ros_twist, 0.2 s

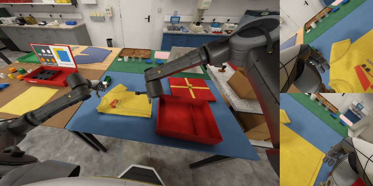R 577 7 118, 4 -1 -100, 100 0 4, 48, tips 13 18 134, 25 83 136, 6 83 135, -11 83 132. L 576 377 118, 3 -1 -100, -100 0 -3, 48, tips 13 -19 134, 25 -83 135, 6 -83 135, -11 -83 132. Base. Head 9 46. Camera 136 14 627, 69 10 -72, 15 -99 0

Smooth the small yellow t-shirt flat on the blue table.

right_twist: {linear: {x: 0.115, y: 0.003, z: -0.005}, angular: {x: 0.01, y: 0.09, z: 0.00}}
right_gripper: {position: 0.048}
right_thumb: {thumb_x: 0.000, thumb_y: 0.000, thumb_z: 0.000}
right_index: {index_x: 0.000, index_y: 0.000, index_z: 0.000}
right_middle: {middle_x: 0.000, middle_y: 0.000, middle_z: 0.000}
right_ring: {ring_x: 0.000, ring_y: 0.000, ring_z: 0.000}
left_twist: {linear: {x: 0.117, y: 0.001, z: -0.009}, angular: {x: -0.01, y: 0.06, z: 0.00}}
left_gripper: {position: 0.048}
left_thumb: {thumb_x: 0.000, thumb_y: 0.000, thumb_z: 0.000}
left_index: {index_x: 0.000, index_y: 0.000, index_z: 0.000}
left_middle: {middle_x: 0.000, middle_y: 0.000, middle_z: 0.000}
left_ring: {ring_x: 0.000, ring_y: 0.000, ring_z: 0.000}
cmd_vel: {linear: {x: 0.000, y: 0.000}, angular: {z: 0.00}}
head: {pan: 0.00, tilt: 0.00}
